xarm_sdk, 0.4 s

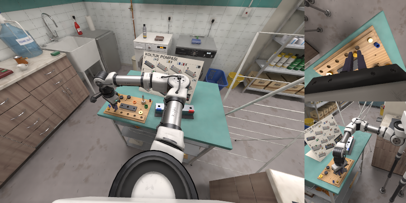R 653 255 937, 0 0 -100, 60 80 0, 13. Camera 248 2 1462, 66 1 -75, 2 -100 0
arm.set_servo_cartesian([653.4, 255.1, 936.8, 180.0, 0.0, 143.0])
arm.set_gripper_position(101)

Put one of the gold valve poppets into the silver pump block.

arm.set_servo_cartesian([655.3, 168.1, 970.6, 180.1, -0.1, 142.9])
arm.set_gripper_position(0)
